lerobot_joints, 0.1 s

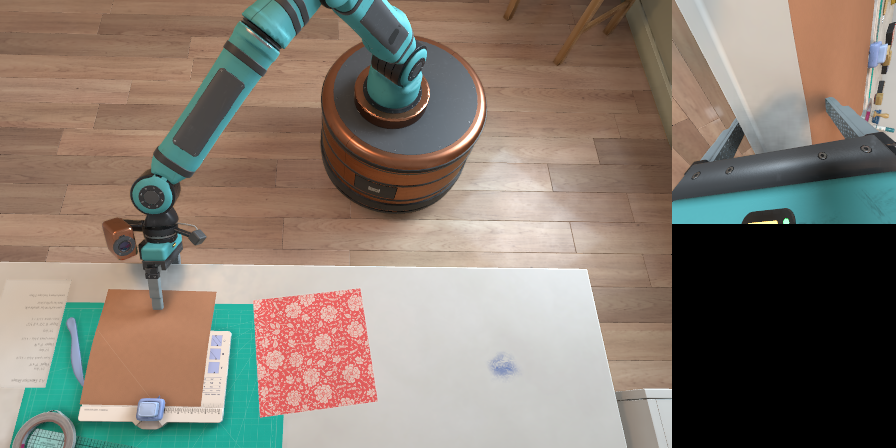R joints -22 30 89 56 36 9, 908 465 751, 31 66 -68, 30 61 73, 110. Camera 709 850 1730, -19 -35 -92, -90 43 2
{"j1.pos": -22.2, "j2.pos": 29.7, "j3.pos": 89.2, "j4.pos": 55.9, "j5.pos": 36.4, "j6.pos": 8.7, "grip.pos": 100}

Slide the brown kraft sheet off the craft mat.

{"j1.pos": -21.3, "j2.pos": 28.8, "j3.pos": 91.6, "j4.pos": 60.0, "j5.pos": 36.1, "j6.pos": 4.1, "grip.pos": 100}
